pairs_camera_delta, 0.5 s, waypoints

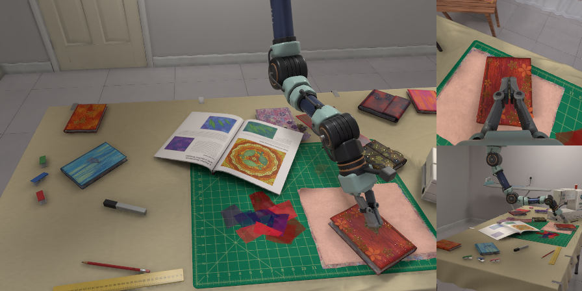R 375 180 817, 38 92 5, -83 37 -42, 1. Camera 750, -1 -76 -65

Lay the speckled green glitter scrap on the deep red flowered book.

position x=-2 y=+10 z=+6 rotation rx=+0.0 ry=+0.0 rz=-0.1 grip=-1
